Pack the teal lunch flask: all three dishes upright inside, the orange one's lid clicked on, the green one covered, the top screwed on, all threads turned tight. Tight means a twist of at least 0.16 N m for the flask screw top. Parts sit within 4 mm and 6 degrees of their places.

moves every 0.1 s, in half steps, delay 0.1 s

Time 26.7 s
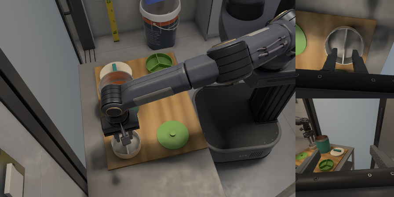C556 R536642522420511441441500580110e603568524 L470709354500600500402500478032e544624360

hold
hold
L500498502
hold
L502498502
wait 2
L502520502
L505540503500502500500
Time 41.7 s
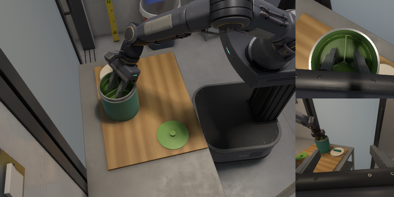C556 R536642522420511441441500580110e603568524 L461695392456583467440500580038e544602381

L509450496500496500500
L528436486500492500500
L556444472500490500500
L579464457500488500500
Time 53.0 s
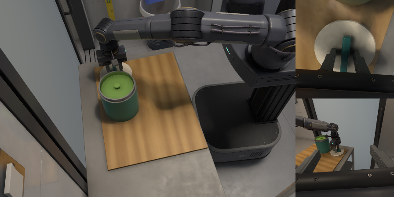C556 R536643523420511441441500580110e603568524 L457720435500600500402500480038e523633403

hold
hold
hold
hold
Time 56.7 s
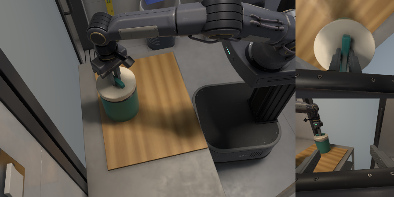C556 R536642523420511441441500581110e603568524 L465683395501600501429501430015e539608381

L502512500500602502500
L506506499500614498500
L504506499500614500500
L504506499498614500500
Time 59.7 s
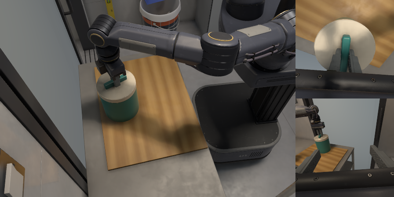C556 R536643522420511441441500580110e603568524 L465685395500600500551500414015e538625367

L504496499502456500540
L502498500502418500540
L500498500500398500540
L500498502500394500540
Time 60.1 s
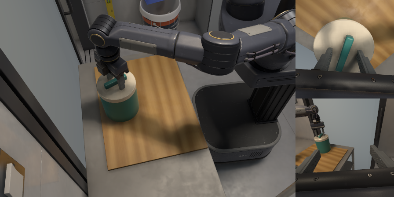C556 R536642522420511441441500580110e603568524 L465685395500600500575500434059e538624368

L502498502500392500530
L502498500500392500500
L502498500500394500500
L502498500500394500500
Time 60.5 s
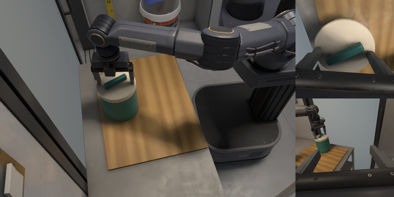C556 R536642522420511441441500580110e603568524 L465685395500600500600500506103e538622369

L502498500500394500500
L502498500500394500500
L502498500500394502500
L502498500500396500500
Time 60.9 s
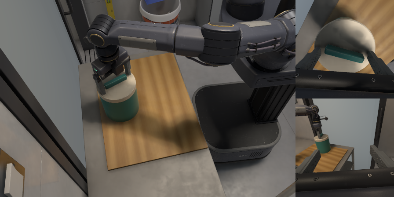C556 R536642522420511441441500580110e603568524 L465685395500600500558500581103e539618371

L502498502500396500500
L502498502500394500500
L502498500498392500500
L502500500500392500500
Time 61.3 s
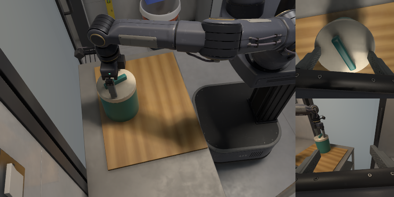C556 R536642522420511441441500580110e603568524 L465685395500600500495500600103e539616372

L502498500500396500500
L502498500500394500500
L502498502500394500500
L502498502500394500500
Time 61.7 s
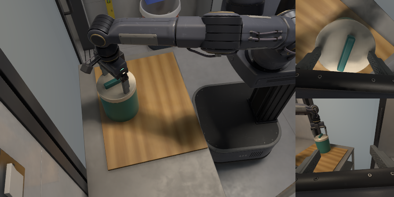C556 R536642522420511441441500580110e603568524 L465685395500600500419500559103e539613375

L502498500500394500500
L502498500500394500500
L502498500500394500500
L502500500500404500500
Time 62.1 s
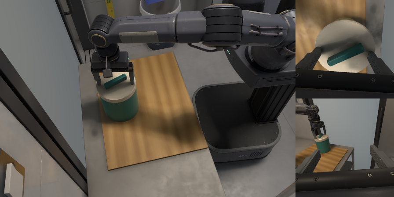C556 R536642522420511441441500580110e603568524 L465685395500600500400500493103e540611377

L502500500500436500500
hold
hold
hold
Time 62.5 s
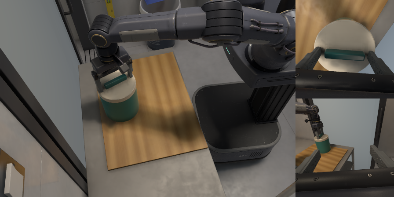C556 R536642522420511441441500580110e603568524 L465685395500600500414500449103e540610379

L502498500500500500460
L502498500500500500460
L502498500500500500460
hold
L502498500500500500460
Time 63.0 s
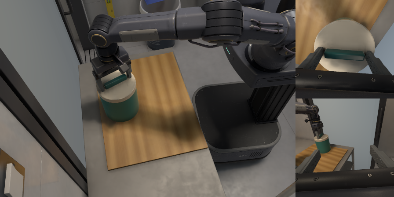C556 R536642522420511441441500580110e603568524 L465685395500600500414500449088e540610379

L502500500500500500460
L502500500500500500490
L502500500500500500490
L502504500500500500490
L502514500
L502520500500524500500
L502520500500564500500
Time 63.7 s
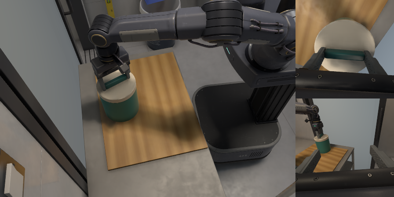C556 R536642523420511441441500580110e603568524 L465685395500600500413500451083e540610379

L504520499500592500500
L504520499500604500500
L504520501500606500500
L504520501500606500500
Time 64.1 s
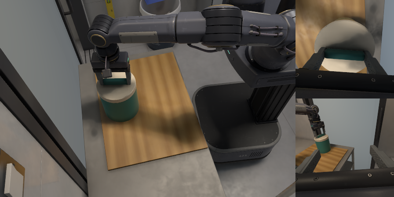C556 R536643522420511441441500580110e603568524 L464685395500600500403500524083e539613376

L504520501500606500500
L504518501500606500500
L504518501500608500500
L506518499500604500500
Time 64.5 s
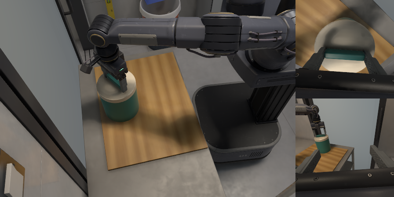C556 R536643522420511441441500580110e603568524 L464685395500600500447500585083e539616374

L506518499500606500500
L506518499500606500500
L506518499500606500500
L506518499500604500500
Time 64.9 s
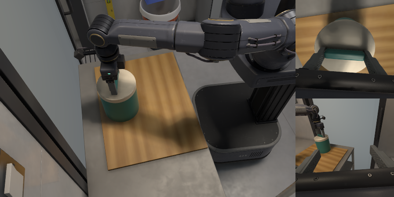C556 R536643523420511441441500580110e603568524 L464685395500600500520500598083e538618372

L506518499500606500500
L506518499500606500500
L506518499500606500500
L505516497500604500500
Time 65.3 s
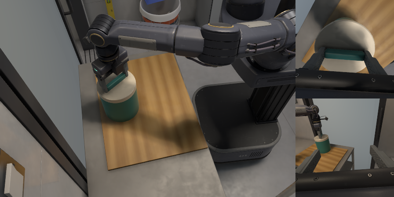C556 R536643523420511441441500580110e603568524 L464685395500600500577500564083e538620370

L505516497500606500500
L504516497500604500500
L504516497500596500500
L504516497500582500500
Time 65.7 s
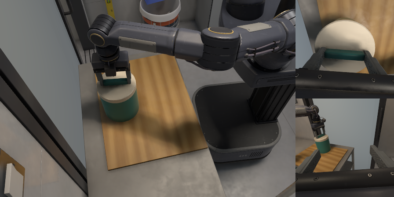C556 R536642523420511441441500580110e603568524 L465685395500600500600500493083e538623369

L504516497500568500500
L504516497500562500500
L504516497500562500500
L504516497500562500500
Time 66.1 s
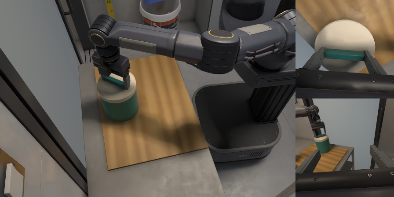C556 R536642523420511441441500580110e603568524 L465685395500600500584500446083e538624368

L504516497500564500500
L504516497500564500500
L502500500500498500500
hold
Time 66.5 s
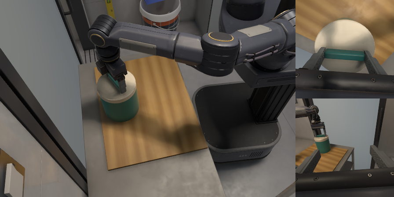C556 R536642523420511441441500580110e603568524 L465685395500600500556500417083e538626367

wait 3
L502500500500498500521
hold
hold
L502500500500500500500
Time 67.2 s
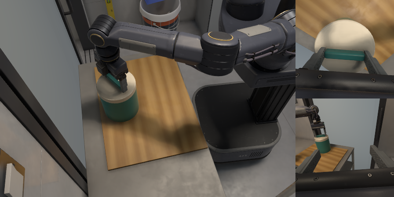C556 R536642522420511441441500580110e603568523 L465685395500600500567500426083e538625367

hold
hold
L502496500
L502474500
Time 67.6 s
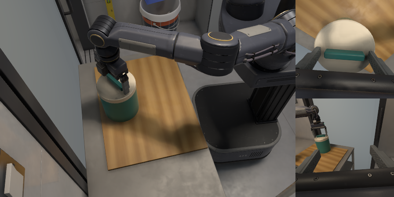C556 R536642522420511441441500580110e603568524 L465686395500600500567500426104e538625367

L502442502500500502500
L511426502498500513500
L521426502497500527500
L539440502497500533500
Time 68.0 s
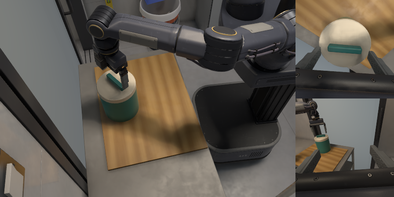C556 R535642522420511441441500580110e603568524 L465676395496600499567502426104e541620367

L554456505497500535500
L565472507497500535500
L571482508495500536500
L569490508497500533500
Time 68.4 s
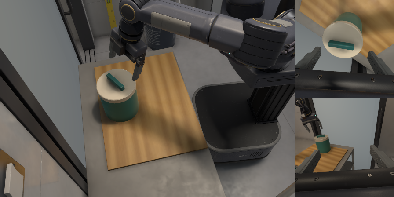C556 R536642522420511441441500580110e603568524 L475666396470595496564517426104e559606357

L565492509496500531500
L546496507498500521500
hold
hold
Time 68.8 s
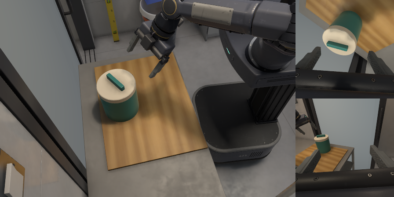C556 R536642522420511441441500580110e603568524 L488664398450586494560529425104e577595355

L500500502
hold
hold
hold
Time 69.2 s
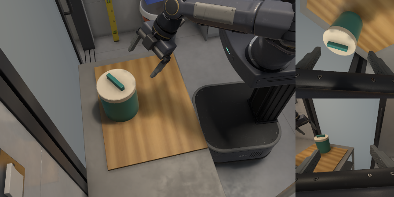C556 R536642522420511441441500580110e603568524 L488664398450586494559529425104e578595355

hold
hold
hold
hold
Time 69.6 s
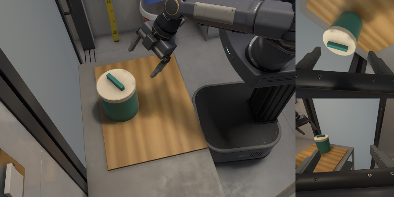C556 R536642522420511441441500580110e603568524 L488664398450586494559529425104e578595355

hold
hold
hold
hold
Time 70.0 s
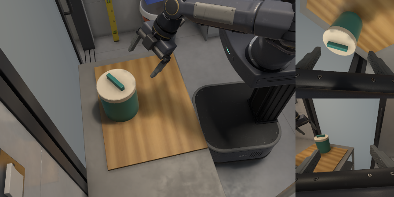C556 R536642522420511441441500580110e603568524 L488664398450586494559529425104e578595355

done
